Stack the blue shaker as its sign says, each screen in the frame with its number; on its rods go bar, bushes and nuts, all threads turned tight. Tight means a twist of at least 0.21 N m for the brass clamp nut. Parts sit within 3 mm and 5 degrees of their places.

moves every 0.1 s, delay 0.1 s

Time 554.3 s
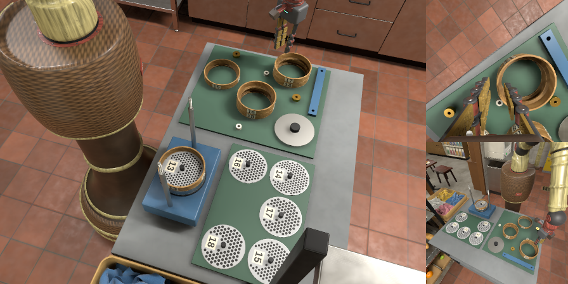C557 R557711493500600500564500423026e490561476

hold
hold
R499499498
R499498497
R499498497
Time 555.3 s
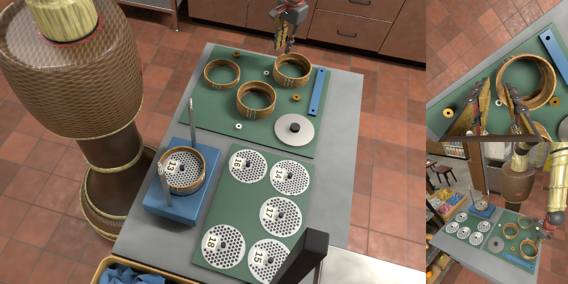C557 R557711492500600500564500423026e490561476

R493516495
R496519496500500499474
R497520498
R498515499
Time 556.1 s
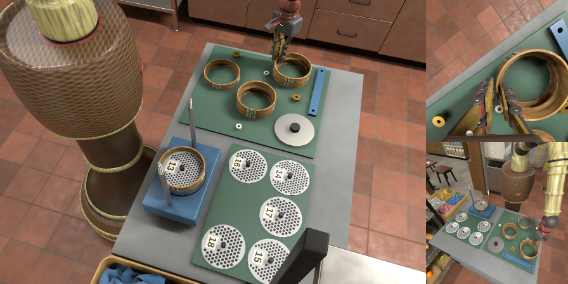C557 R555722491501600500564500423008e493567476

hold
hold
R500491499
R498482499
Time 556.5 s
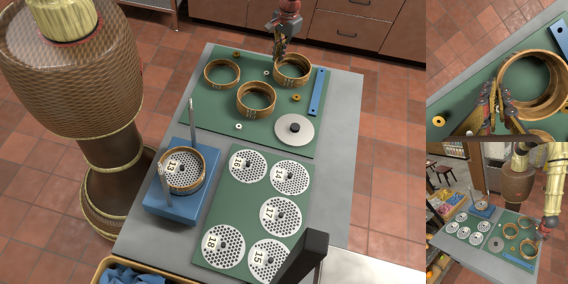C557 R555722491500600500564500423002e493567476

R493469496
R485463492
R471469483
R456482476
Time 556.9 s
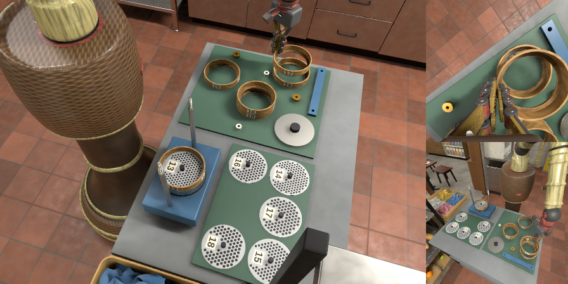C557 R549709488501600500564499423002e486554474

R445492470
R443494469
R441496468
R441496468
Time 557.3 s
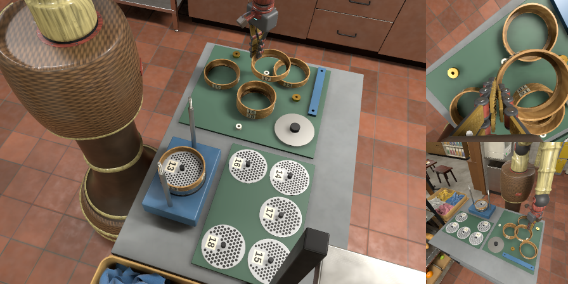C557 R529707477501600500564499423002e481545469

R441496469
R442496469
R441496469
R442497468
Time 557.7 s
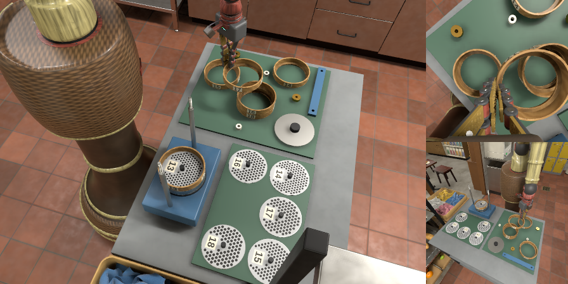C557 R505705464501600500564499423002e474537462

R444504469
R449514472
R461529480e523525484
R475538487500500501500
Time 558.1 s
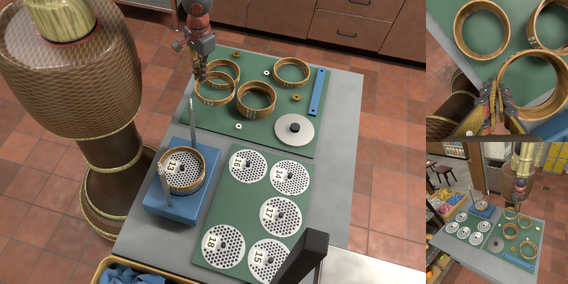C557 R481711451501600500564500423002e474538451

R488534493
R495522497
R498508500
hold
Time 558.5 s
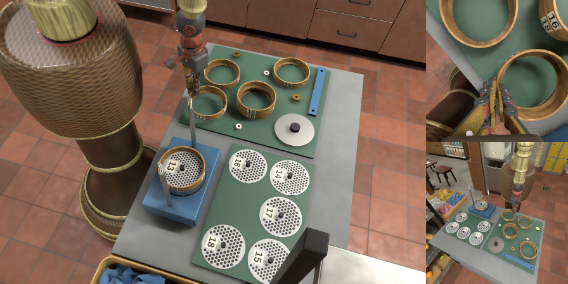C557 R478722450500600500564500423002e481548449

hold
hold
R500504500
R500508500
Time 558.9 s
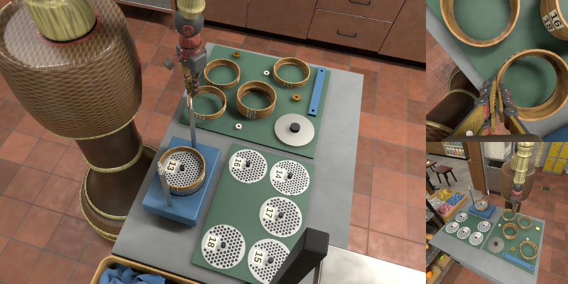C557 R478723450500600500564500423002e482549449

R499510500
R499509499
R499507499
R499505500500500500520
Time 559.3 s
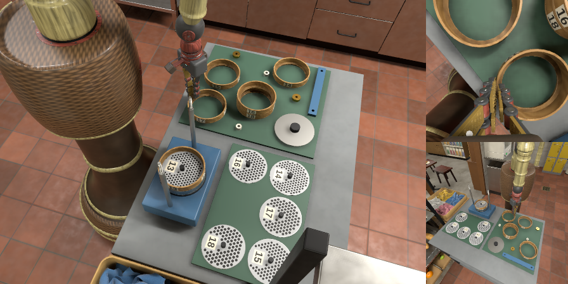C557 R478727450500600500564500423002e484553449

hold
hold
hold
hold
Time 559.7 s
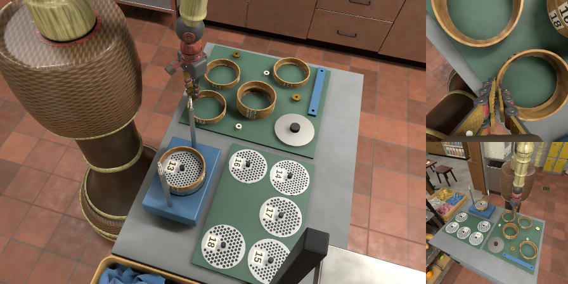C557 R478728450500600500564500423006e485554449

hold
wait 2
R499499499
hold
hold
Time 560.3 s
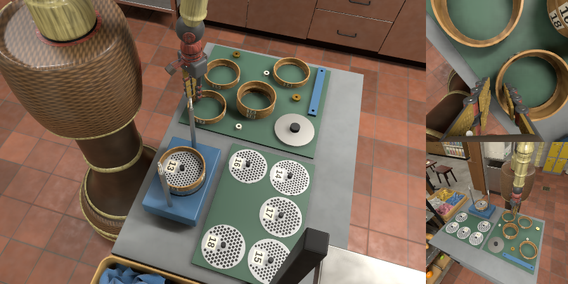C557 R478728450500600500564500423026e485555449

hold
R499491500
R500482500
R505471503
R512467508
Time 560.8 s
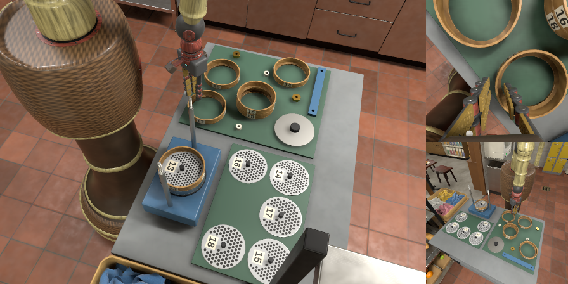C557 R479725450500600500564500423026e483551450

R529474516
R543487524500500500500
R555496529
R559499530
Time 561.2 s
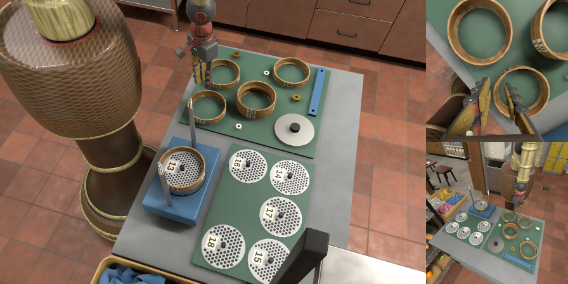C557 R492715457500600500564500423026e478543458

R558499530
R556499530
R556499530
R557500530
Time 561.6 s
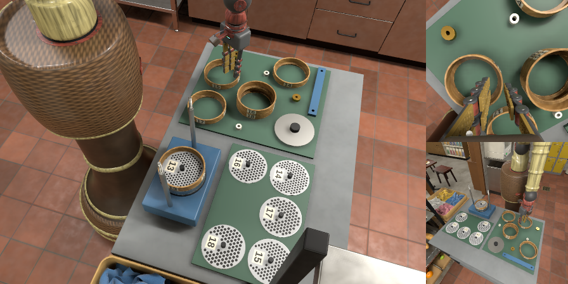C557 R514715469500600499564500423026e481546465

R558500531
R557500530
R554499528
R548499524
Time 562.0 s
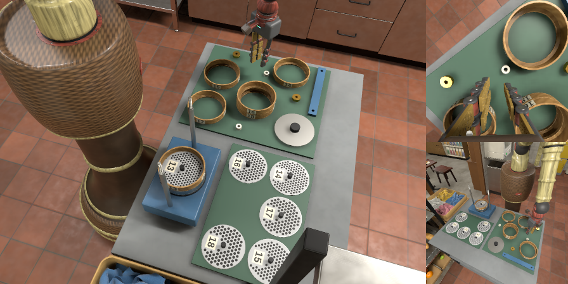C557 R541716484499600499564500423026e488558473

R534498517
R521498510
R509498504
hold
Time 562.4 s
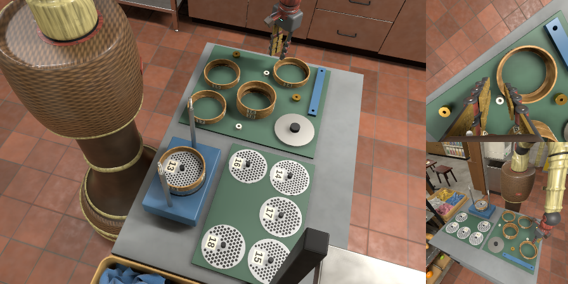C557 R554716490499600499564500423026e491563476

hold
hold
R499504499
R499511499
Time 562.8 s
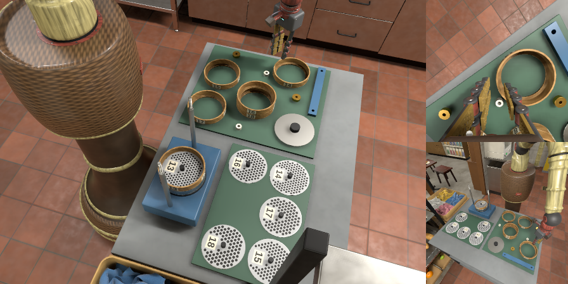C557 R555716491500600500564500423026e491564476

R499519499
R499521499500500500474
R499519499
R498514499
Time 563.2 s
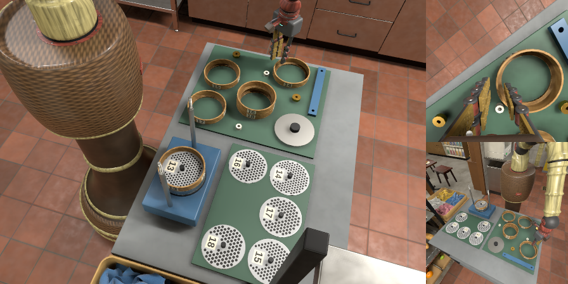C557 R555723491500600500564500423026e493569476

R498507498
hold
hold
hold
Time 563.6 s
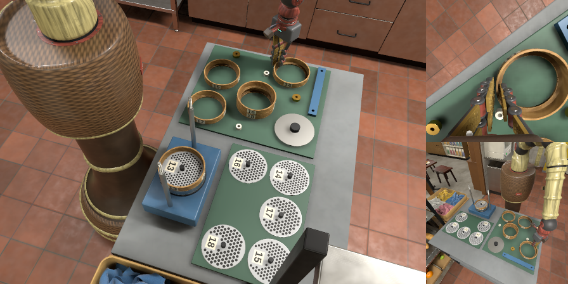C557 R554728491500600500564500423006e494573477

hold
hold
R500491499
R499482498
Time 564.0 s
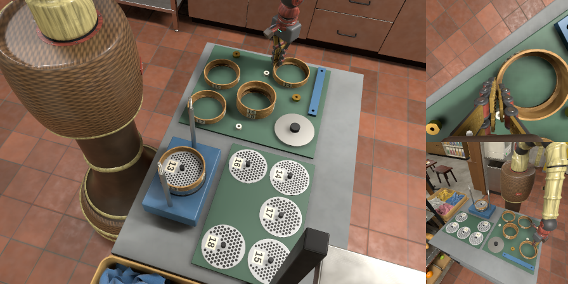C557 R554728491500600500564500423002e494572477

R497469494
R492462486
R486465471
R479475457
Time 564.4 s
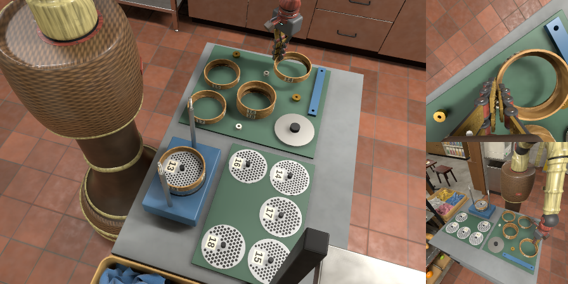C557 R554717488501600500564499423002e491563474

R475484447
R473487443
R472488442
R472487443
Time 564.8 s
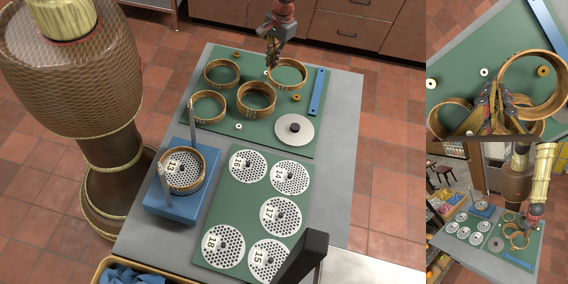C557 R544710468500600500564500423002e486552462

R472487443
R472487442
R472488442
R472488442
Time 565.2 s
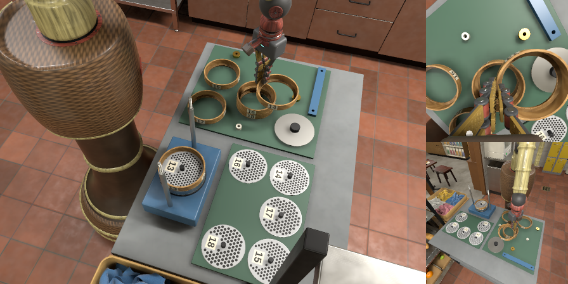C557 R532704442500600501564500423002e479542443

R472488442
R472487443
R472487443
R472487443
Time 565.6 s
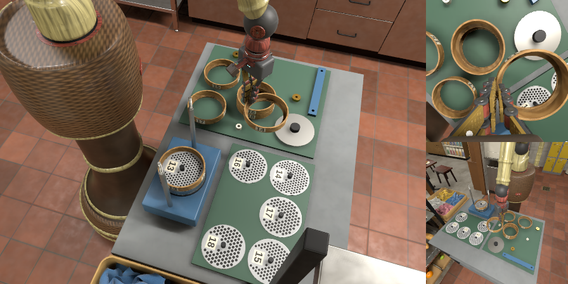C557 R522700421500600501564500423002e473538432

R472488443
R472488444
R472488444
R471487444
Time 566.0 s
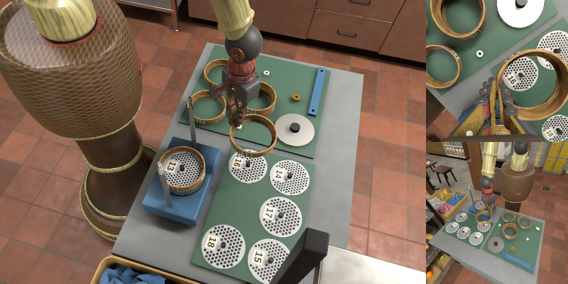C557 R510696397500600501564501423002e464535418

R466487448
R458488455
R449490471
R442492488
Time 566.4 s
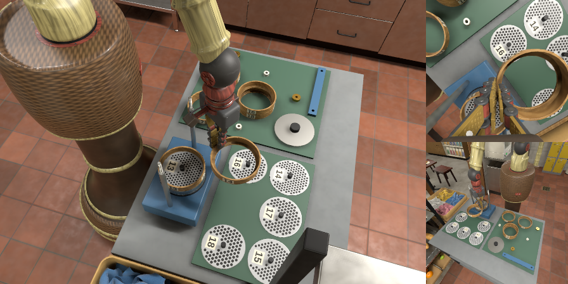C557 R494691374501600501564500423002e450530405

R439495508
R442498519
R451503521
R463509517
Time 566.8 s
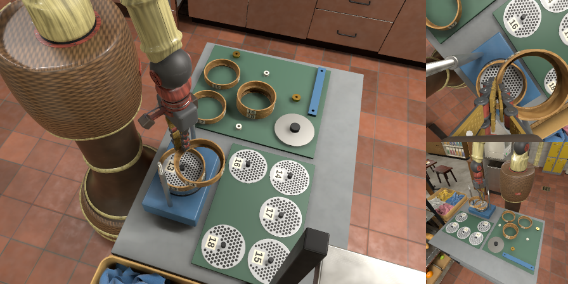C557 R473690376501600500564499423002e441525405

R478513509
R490513503
R497508501
R499503502
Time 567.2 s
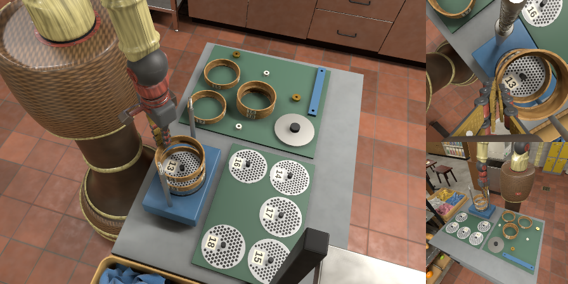C557 R462695380500600500564500423002e440526403

R498499502
hold
hold
hold
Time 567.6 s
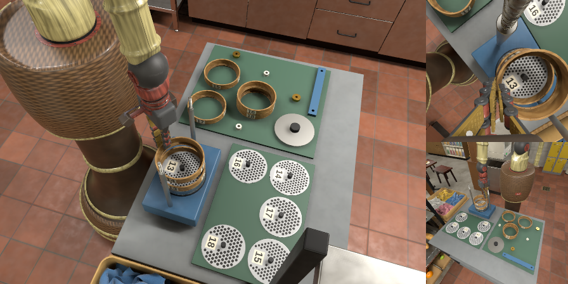C557 R462696380500600500564500423002e440527402

hold
hold
R499498502
R499498503
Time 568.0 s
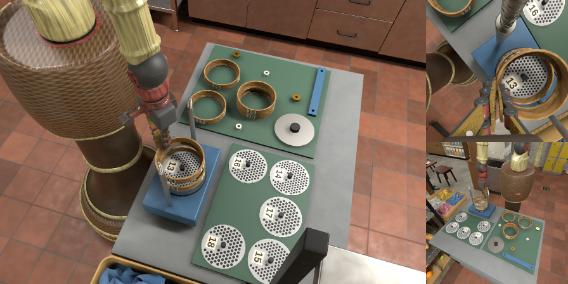C557 R462696380500600500564500423002e440527402

hold
hold
hold
R499503500
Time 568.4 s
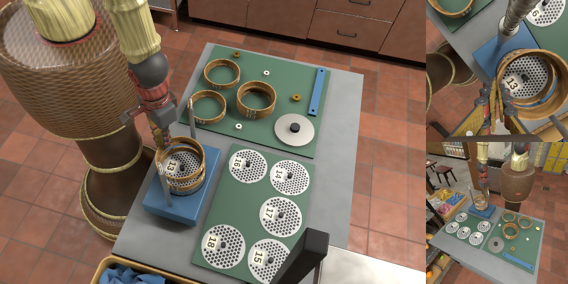C557 R462696380500600500564500423002e440527403

R500508500
R500512500
R499513500
R498510501
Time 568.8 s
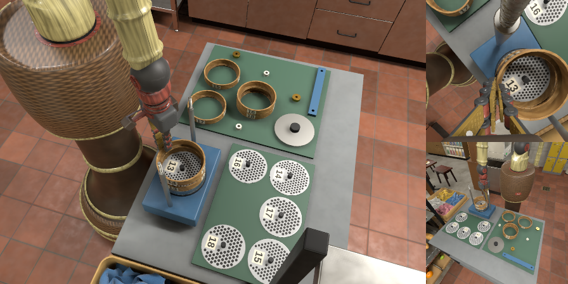C557 R463701380500600500564500423002e443531400

R498506501500500499520
R499502501
hold
R499499501
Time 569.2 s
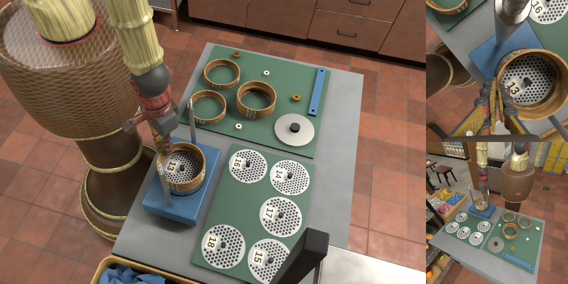C557 R462703380500600500564500423002e444532398

hold
hold
hold
hold
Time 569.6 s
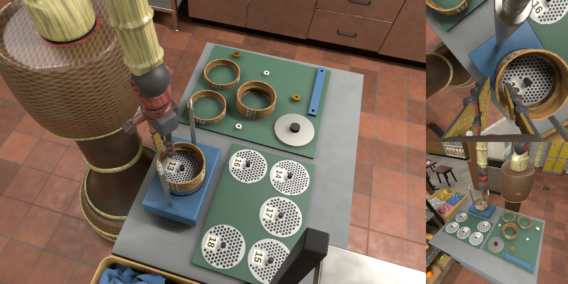C557 R462703380500600500564500423026e444533398

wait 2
R499492501
R500484500
R503472498
R509467494500500500510
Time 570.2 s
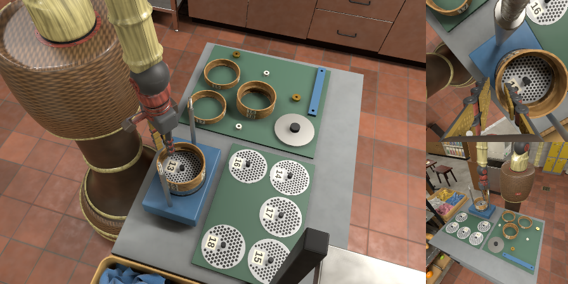C557 R463700380501600500564500423026e443530400

R522472485
R535484477
R547496474
R554503476
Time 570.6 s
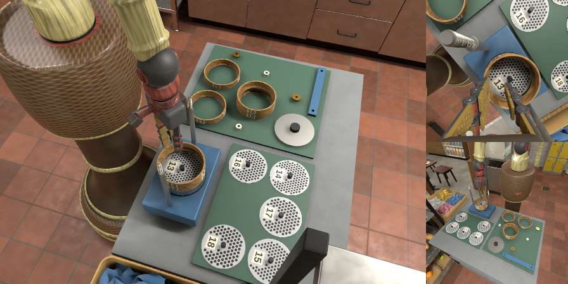C557 R471690374501600500564500423030e441526404

R557509485
R558511494
R557514502
R557516506
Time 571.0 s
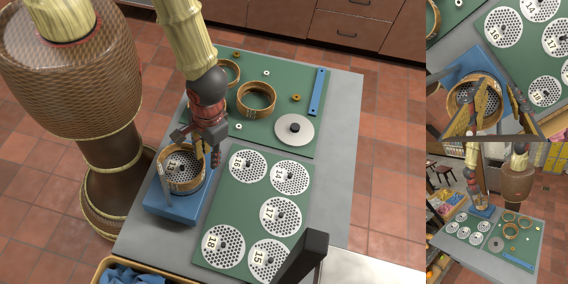C557 R495694367499600501564501423036e453535401

R557518508
R557519509
R557518509
R557518509
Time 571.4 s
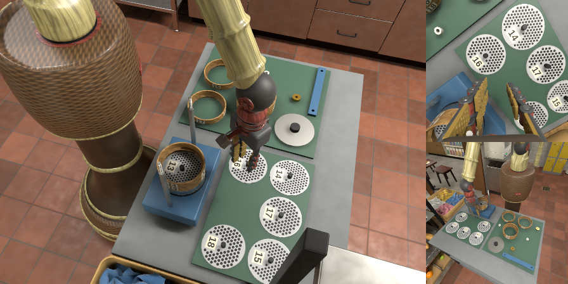C557 R520702369499600500564501423036e468547403

R557518509
R555519509
R548521508
R536523506
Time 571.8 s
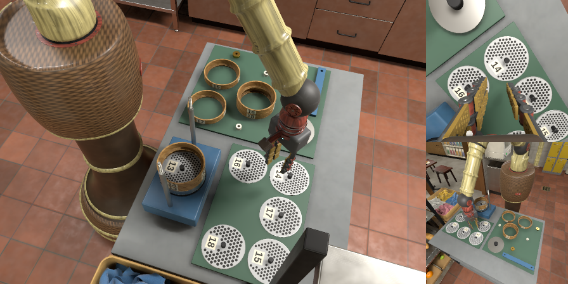C557 R544710373499600500564501423036e481563406

R520520504
R507515502
R500507501
hold
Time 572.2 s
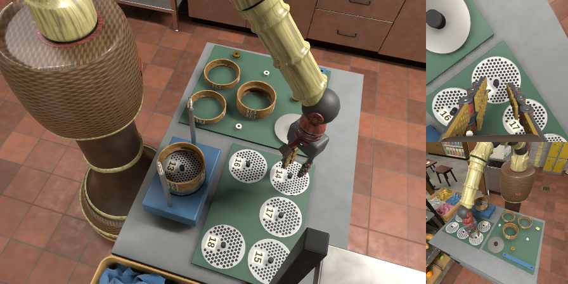C557 R554720374500600500564500423036e487575406

hold
hold
R498504501
R497509501
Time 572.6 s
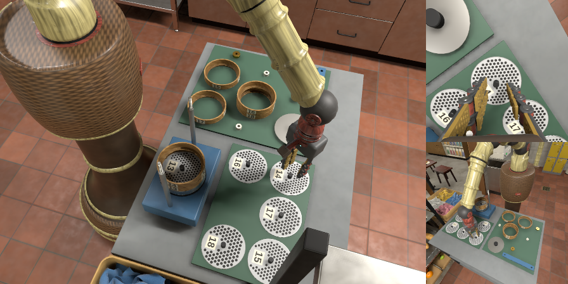C557 R554720374500600500564500423036e487575406

R495515500
R496517500500500500464
R497516501
R498511501
